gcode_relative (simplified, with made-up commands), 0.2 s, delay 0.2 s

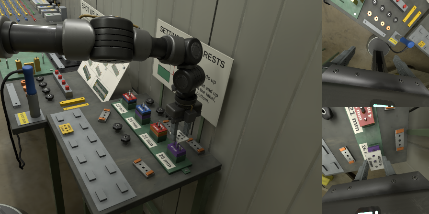R 532 -648 112, 0 0 -100, 94 -34 0, 39. L 353 160 349, 0 0 -100, 0 -100 0, 110. Base. Camera -126 -1008 683, 70 48 -53, 61 -79 10

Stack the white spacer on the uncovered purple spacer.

T1 G91 G1 X-0.9 Y0.4 Z-4.1 A0.0 B0.0 C0.0 S27.6
